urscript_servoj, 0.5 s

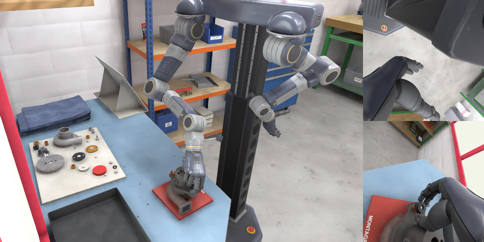R joints 10 32 -87 80 8 -52 23, 403 109 103, 16 -12 -98, 58 81 0, 26, tips 14 26 124, 24 67 125, 6 68 125, -10 40 66, -22 40 59. L joints -17 -63 -17 120 0 -103 0, -148 185 191, -91 39 -14, -2 29 96, 96, tips 15 12 123, 21 -106 124, 4 -106 125, -13 -107 122, -28 -104 102. Torso joints 716. Base. Camera 1070 609 869, -66 -56 -50, -66 75 3
servoj([0.1763, 0.5572, -1.5104, 1.3992, 0.1330, -0.9109, 0.4032]) # right
rq_move(186) # right
set_thumb([0.014, 0.026, 0.124]) # right
set_index([0.024, 0.067, 0.125]) # right
set_middle([0.006, 0.068, 0.125]) # right
set_ring([-0.010, 0.040, 0.066]) # right
set_little([-0.022, 0.040, 0.059]) # right
servoj([-0.3000, -1.0923, -0.2996, 2.0905, -0.0076, -1.7978, 0.0052]) # left
rq_move(0) # left
set_thumb([0.015, 0.012, 0.123]) # left
set_index([0.021, -0.106, 0.124]) # left
set_middle([0.004, -0.106, 0.125]) # left
set_ring([-0.013, -0.107, 0.122]) # left
set_little([-0.028, -0.104, 0.102]) # left
set_torso([0.716])
set_base([0.000, 0.000, 0.0000])

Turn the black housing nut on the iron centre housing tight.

servoj([-0.0762, 0.5164, -1.3166, 1.3291, -0.1133, -1.1771, 0.8679]) # right
rq_move(224) # right
set_thumb([0.016, 0.040, 0.121]) # right
set_index([0.023, 0.059, 0.124]) # right
set_middle([0.006, 0.061, 0.123]) # right
set_ring([-0.010, 0.040, 0.065]) # right
set_little([-0.021, 0.039, 0.058]) # right
servoj([-0.3005, -1.0930, -0.2985, 2.0917, -0.0069, -1.7980, 0.0044]) # left
set_base([0.000, 0.000, 0.0001])
